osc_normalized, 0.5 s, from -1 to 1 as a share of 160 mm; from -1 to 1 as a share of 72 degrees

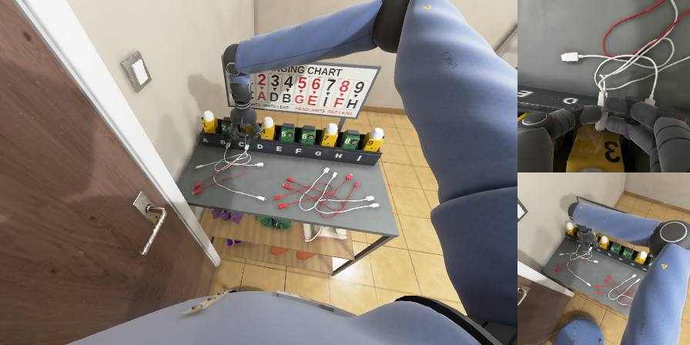R 810 83 96, 4 -1 -100, 4 100 0, 3, tips 0 -14 158, 15 10 160, -15 13 162. Base. Camera 134 0 709, 62 2 -79, 3 -100 0

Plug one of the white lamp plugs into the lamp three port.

[-0.048, 0.010, 0.001, 0.000, 0.000, 0.000, 1.00, 0.000, 0.006, -0.003, 0.000, 0.000, 0.000, 0.000, 0.000, 0.000, 0.000, 0.000, 0.000]
